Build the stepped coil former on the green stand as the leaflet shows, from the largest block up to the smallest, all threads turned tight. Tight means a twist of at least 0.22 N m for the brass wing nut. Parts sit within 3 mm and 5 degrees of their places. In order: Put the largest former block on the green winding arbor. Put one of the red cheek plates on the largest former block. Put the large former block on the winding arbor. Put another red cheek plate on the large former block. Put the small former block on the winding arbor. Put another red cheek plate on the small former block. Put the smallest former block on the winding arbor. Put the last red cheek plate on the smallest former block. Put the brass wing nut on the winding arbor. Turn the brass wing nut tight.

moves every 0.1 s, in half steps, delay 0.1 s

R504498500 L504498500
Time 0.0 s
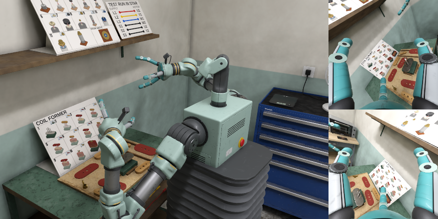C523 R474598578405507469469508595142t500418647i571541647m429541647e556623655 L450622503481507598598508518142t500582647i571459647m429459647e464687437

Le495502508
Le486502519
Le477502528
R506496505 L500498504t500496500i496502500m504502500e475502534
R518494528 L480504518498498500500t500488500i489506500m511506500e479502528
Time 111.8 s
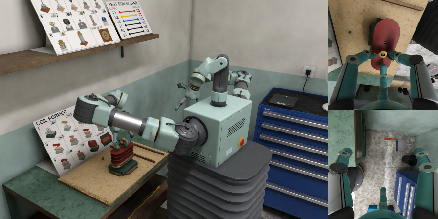C523 R538671660479591536583498555142t500418647i571541647m429541647e617627657 L448682561500600500600500496034t500525646i522487647m478488646e432607494

L493498511500654500500
L495498512502646500500
L497498508502608500500
L500498502500564500500
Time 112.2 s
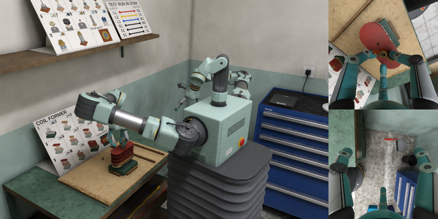C523 R538671660479591536583498555142t500418647i571541647m429541647e617627657 L447682563500600500573500432034t500525646i522487647m478488646e433606496

hold
hold
hold
hold
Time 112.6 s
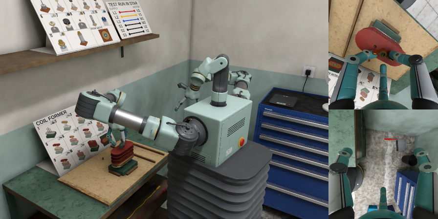C523 R538671660479591536583498555142t500418647i571541647m429541647e617627657 L447682563500600500551500414034t500525646i522487647m478488646e433605496

L503484492500454500500t500502500i502501499m498499500
L505470488502406500500i503500499
L507460485502366500500t500502500
L509462485500348500500i501499500
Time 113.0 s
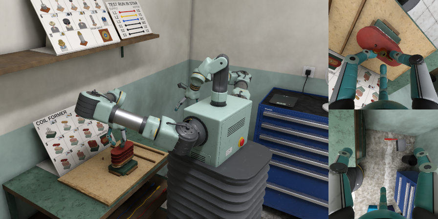C523 R538671660479591536583498555142t500418647i571541647m429541647e617627657 L447680562500600500572500431037t500526646i523488646m477487646e433604494

L511472489500344500500i500499501
L513484493498342500500t500498500i498500501m502501500e500502502
L512492497500340500500t500497499i497501499m504502499e498508504
L510496499500340500500t500499500i498501500m502501500e497510506
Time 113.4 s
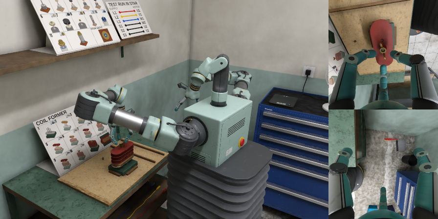C523 R538671660479591536583498555142t500418647i571541647m429541647e617627657 L448676561500600500600500495038t500526646i524487647m477487646e433604493

L510498501500340500500t500498500i496502499m503502499e495514506
L508498501500342500500t500501501i501499501m499499501e495516508
L506498501500342500500t500500501i500499501m499499501e495518508
L504498500500342500500
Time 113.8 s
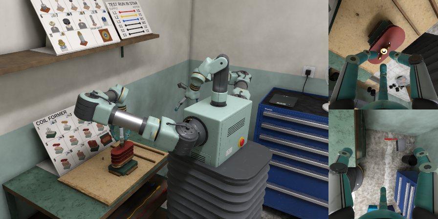C523 R538671660479591536583498555142t500418647i571541647m429541647e617627657 L450676561500600500569500572032t500524646i521488646m479488646e432606494

L502498498500340500500
L502498498500340498500
L502498498500340500500
L502498496500342500500
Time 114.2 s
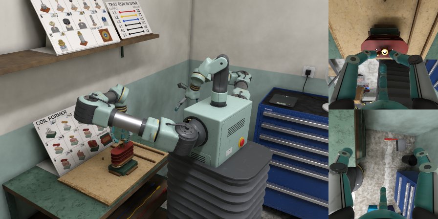C523 R538671660479591536583498555142t500418647i571541647m429541647e617627657 L450676562500600500492500600034t500525647i522487647m478487647e432609494

L504498496498342500500
L506498497500342500500
L508498497500340500500e496518504
L508498497500340500500
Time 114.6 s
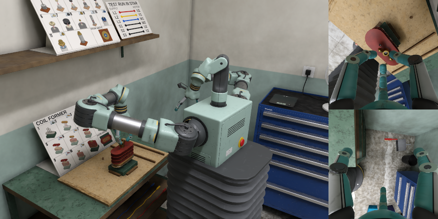C523 R538671660479591536583498555142t500418647i571541647m429541647e617627657 L451676562500600500420500560034t500525647i521487647m478487647e431612494

L510498499500340500500
L510498501500340500500
L510498503500342500500
L509498507500342498500
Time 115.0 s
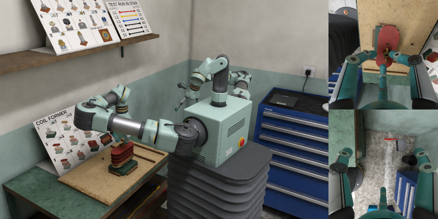C523 R538671660479591536583498555142t500418647i571541647m429541647e617627657 L452676562500600500405500469034t500525647i521487647m478487647e430616495

L507498511500342498500
L503500512500348498500
L501512508500388500500
L500526504500434500500
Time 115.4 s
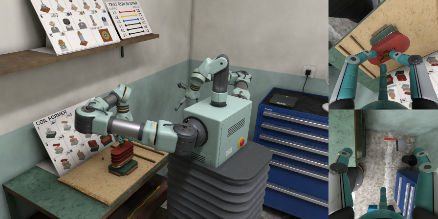C523 R538671660479591536583498555142t500418647i571541647m429541647e617627657 L453676564500600500450501413034t500525647i521487647m478487647e429620497

L502534498500478500500
L502532496500508500500
L503520490500554500500
L501510486500598500500
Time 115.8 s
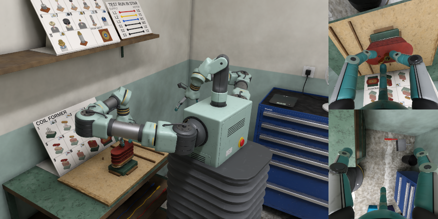C523 R538671660479591536583498555142t500418647i571541647m429541647e617627657 L453681564500600500473500404034t500525647i521487647m478487647e429625498

L499502484500632500500
L496500482502648500500
L493498483502654500500
L489498483502658500500e504466482
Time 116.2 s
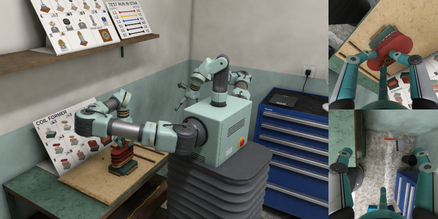C523 R538671660479591536583498555142t500418647i571541647m429541647e617627657 L453682562500600500419500441034t500525647i521487647m478487647e429621495

L487498487500658500500t500501499
L487498491500658500500m501500499
L484498495500658500500
L484498497502658500500
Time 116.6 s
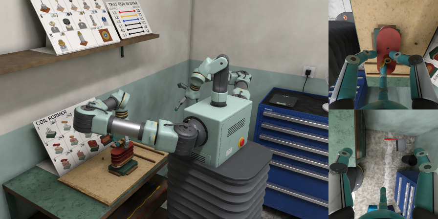C523 R538671660479591536583498555142t500418647i571541647m429541647e617627657 L451682560501600500401501511035t500525646i521487647m478487647e429617494

L484498501502658500500
L486498503502658500500
L487498507502658500500t500501501
L489498509502658500500
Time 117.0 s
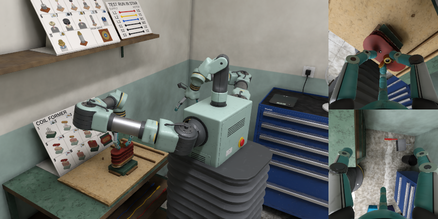C523 R537671660479591536583498555142t500418647i571541647m429541647e617627657 L448682561501600500451500587034t500525646i521487647m478487646e430613493

L493498511502658500500m500500501
L497498514502658502500
L499498514502658502500
L503498514502658500500
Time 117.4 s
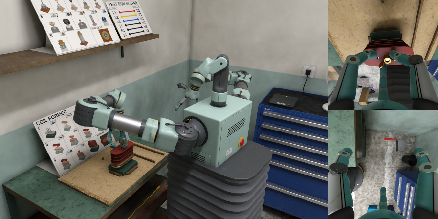C523 R537671660479591536583498555142t500418647i571541647m429541647e617627657 L447682563501600500522500598035t500525647i521487647m478487647e431611495

L507498513500658500500
L509498513500658500500
L511498509500658500500e510478523
L513498507502658500500
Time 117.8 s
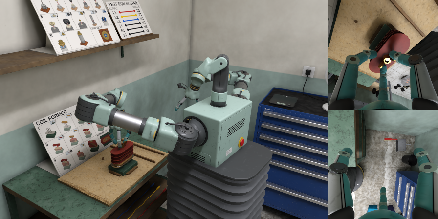C523 R538671660479591536583498555142t500418647i571541647m429541647e617627657 L447682565501600500592499539035t500525647i521487647m478487647e432607498

L516498503502658500500m501500499
L516498501502658500500
L518498498502658500500
L516498495502650500500
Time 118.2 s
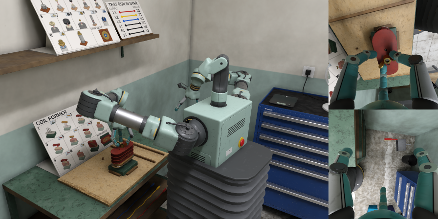C523 R538671660479591536583498555142t500418647i571541647m429541647e617627657 L450683567500600500591500458035t500525647i521487647m478487647e434605500

L512498495500610500500
L506498497500564500500
L502496496500528500500
hold
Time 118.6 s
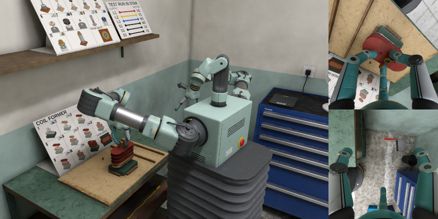C523 R538671660479591536583498555142t500418647i571541647m429541647e617627657 L451683566501600500553500415035t500525647i521487647m477487647e434603501

Lm502500499
hold
L500496498500492500500t500502500i502499500m500499500
L496486500500452500500t500503500
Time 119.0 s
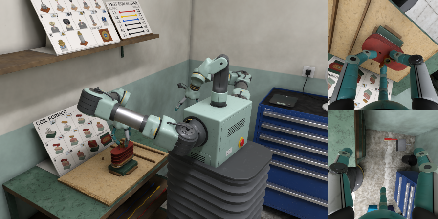C523 R538671660479591536583498555142t500418647i571541647m429541647e617627657 L451682566501600500551500414035t500526647i521487647m478487646e434603500

L492474499500406502500
L488466499500370502500t500501500m499500500
L486464495500352502500t500499500m499500500
L489472493500344500500
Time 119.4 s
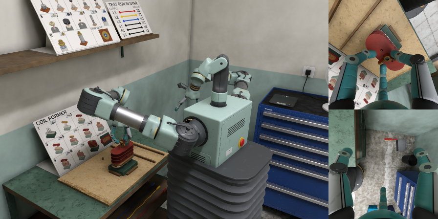C523 R538671660479591536583498555142t500418647i571541647m429541647e617627657 L450680566500600500579500439039t500528647i523486647m478487646e434603500

L491482489500342500500i499501500
L493492487500340500500t500496499i494504498m505503499e497506494
L495498488500342500500t500499500i499501500m501500500
L497498488500342500500t500496499i495503498m504502499
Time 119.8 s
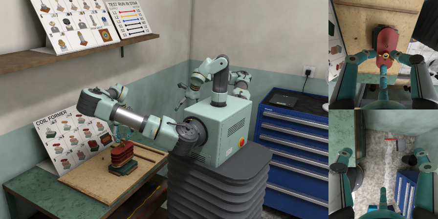C523 R538671660479591536583498555142t500418647i571541647m429541647e617627657 L449677566500600500599500517036t500526647i522487647m478487646e434603498

L501498490500342500500t500500501i501499500m499499500
L501498490500340500500t500500501
L503498492500340500500t500501500m498499501
L501498494500340500500
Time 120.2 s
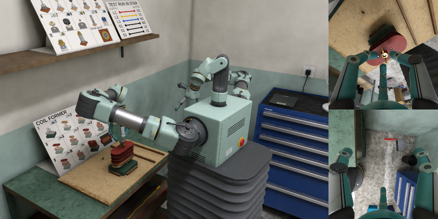C523 R538671660479591536583498555142t500418647i571541647m429541647e617627657 L448677564500600500543500590033t500525647i520488646m479487646e433605496

L501498494500340500500
L500498496500342500500
L500498496500342500500
L498498496500342500500
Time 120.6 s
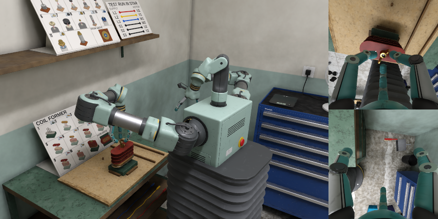C523 R538671660479591536583498555142t500418647i571541647m429541647e617627657 L448676564500600500471500596034t500525646i521488646m478487647e432608496

L497498494500340500500e496514500
L497498492500340500500
L497498490500340500500
L497498490500342500500
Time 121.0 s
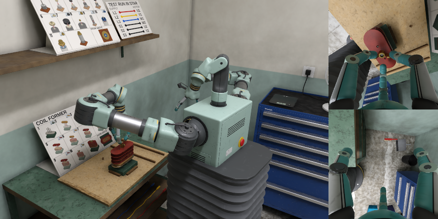C523 R538671660479591536583498555142t500418647i571541647m429541647e617627657 L448677563500600500405500531034t500525646i521488646m478487647e431611495

L499498488500342500500
L501498486500342500500
L505498486500340500500
L509498487500340500500
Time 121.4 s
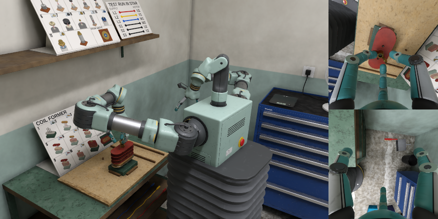C523 R538671660479591536583498555142t500418647i571541647m429541647e617627657 L447677562500600500409500459034t500525646i521488646m478487647e430614493

L513500487500348500500
L511512491500388500500
L507526495
L502534496500478498500
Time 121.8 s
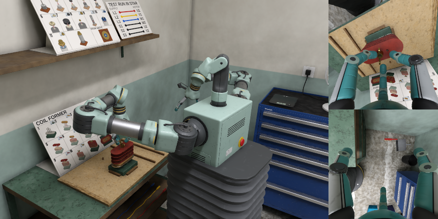C523 R538671660479591536583498555142t500418647i571541647m429541647e617627657 L449677560499600500466500406034t500525646i521488646m478487647e429618493

L500530498500508500500
L496520500500554500500
L492510503500598500500
L489502507500632500500
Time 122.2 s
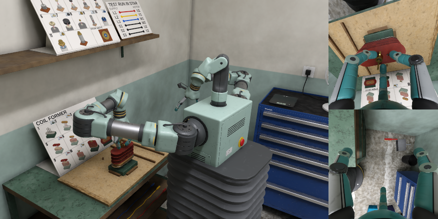C523 R537671660479591536583498555142t500418647i571541647m429541647e617627657 L449682560500600500463500407034t500525646i521488646m478487647e429621493

L489500509500648500500e505470509
L493500511500656500500
L495498512500658500500i500501501m501499500
L499498514500658500500
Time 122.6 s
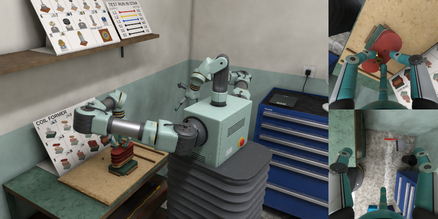C523 R538671660479591536583498555142t500418647i571541647m429541647e617627657 L447683562500600500409500459035t500525646i521487646m477488647e430616494

L503498514500658500500i500501500
L505498512502658500500m502498500
L509498511502658500500
L511498509502658500500
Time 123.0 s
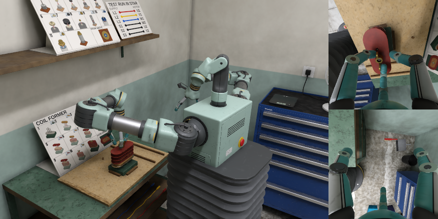C523 R538671660479591536583498555142t500418647i571541647m429541647e617627657 L447683565500600500409500541034t500525646i522487647m478488647e431613497

L513498507500658500500
L516498503500658500500
L516498501500658500500
L516498497500658500500m501498500
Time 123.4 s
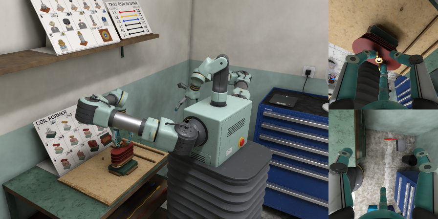C523 R538671660479591536583498555142t500418647i571541647m429541647e617627657 L449683566500600500470500595034t500525646i522487647m479488647e432610499

L516496495502658500500e509476511
L515498491502658500500
L513498489502658500500
L511498485500656500500
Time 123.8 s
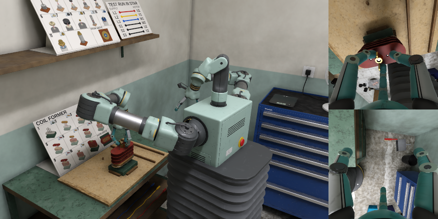C523 R538671660479591536583498555142t500418647i571541647m429541647e617627657 L452683566500600500551500586034t500525646i522487647m479487647e433606500

L509498485500656500500m500498499
L506498482500658500500
L504498482500658500500
L500498480500658500500m500499500
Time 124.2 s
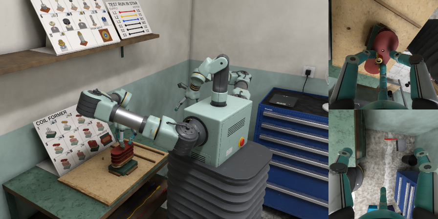C523 R538671660479591536583498555142t500418647i571541647m429541647e617627657 L453683564500600500598500520035t500525646i522487647m479487646e433604499

L496498480500658500500m500499501
L494498481500658500500
L491498485500650500500
L493498489500612500500
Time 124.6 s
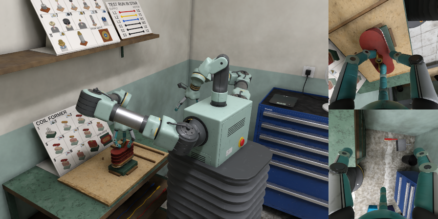C523 R538671660479591536583498555142t500418647i571541647m429541647e617627657 L452683561500600500580500440035t500525646i522487647m478487647e434602496

hold
Lm501500500
hold
hold
